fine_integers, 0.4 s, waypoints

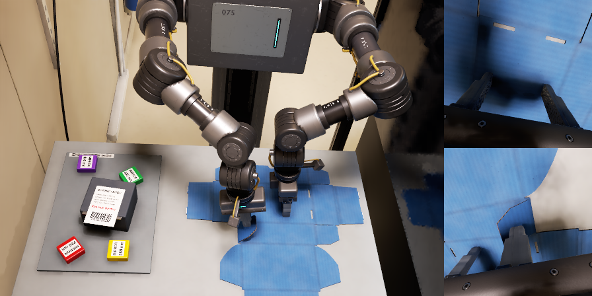R 584 29 44, -1 19 -98, 6 -98 -19, 0. L 487 136 16, 0 10 -99, 100 6 0, 76. Base. Camera 1313 -53 1191, -65 0 -76, -6 100 5
58432,2903,4426,-29507,-926,40,0,48743,13635,1563,-21038,-22304,-1095,7595,0,0,0

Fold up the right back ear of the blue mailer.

58577,3554,1784,-28355,-875,125,0,48756,13646,849,-21019,-22287,-1109,7600,0,0,-4
